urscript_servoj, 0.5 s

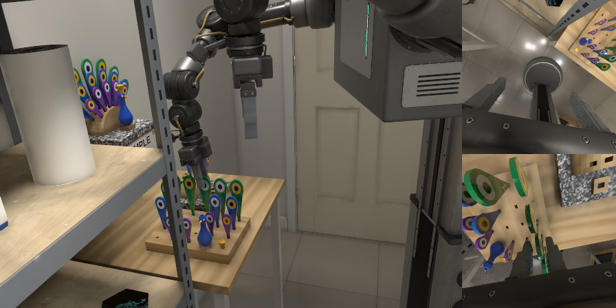R joints 85 24 -121 88 -58 5 -6, 498 -218 152, -14 5 -99, -35 -94 0, 24. L joints 120 21 -100 138 -70 19 -153, 362 139 440, 0 0 -100, 0 -100 0, 110. Torso joints 905. Base. Camera 382 836 663, 2 -93 -38, -100 1 -8
servoj([1.4877, 0.4261, -2.1163, 1.5327, -1.0041, 0.0897, -0.0995]) # right
rq_move(199) # right
servoj([2.0890, 0.3752, -1.7449, 2.4007, -1.2232, 0.3378, -2.6678]) # left
rq_move(0) # left
set_torso([0.905])
set_base([0.000, 0.000, 0.0000])

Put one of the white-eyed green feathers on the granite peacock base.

servoj([1.4508, 0.4160, -2.1221, 1.5044, -0.9809, 0.0704, -0.1131]) # right
